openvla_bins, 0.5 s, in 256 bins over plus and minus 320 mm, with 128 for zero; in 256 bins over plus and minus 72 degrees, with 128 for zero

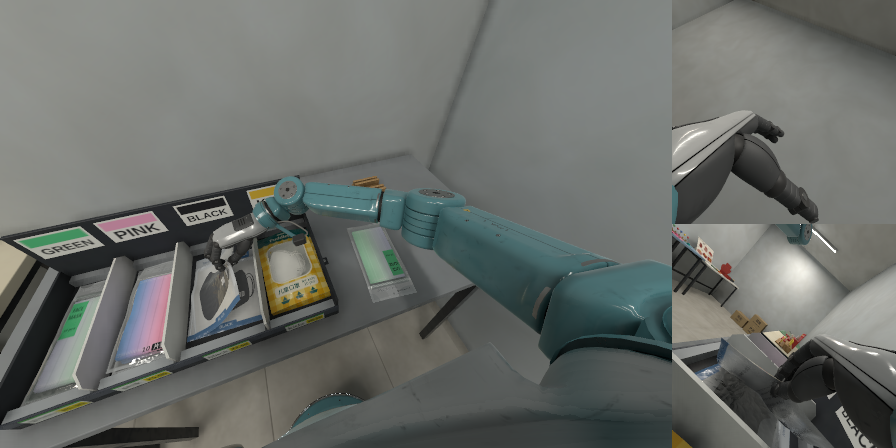R -251 92 508, -44 75 49, -77 -4 -64, 0, tips 15 40 125, 21 54 124, 5 51 122. L -332 -103 -173, 19 -87 46, 96 25 9, 96, tips 15 12 123, 21 -106 124, 4 -106 125. Base. Head -20 48. Camera 555, 0 -67 -74

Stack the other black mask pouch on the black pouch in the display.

128 128 128 128 128 128 67 128 119 128 128 136 129 128 136 129 128 128 128 128 128 128 255 128 128 128 128 128 128 128 128 128 128 128 128 128 128
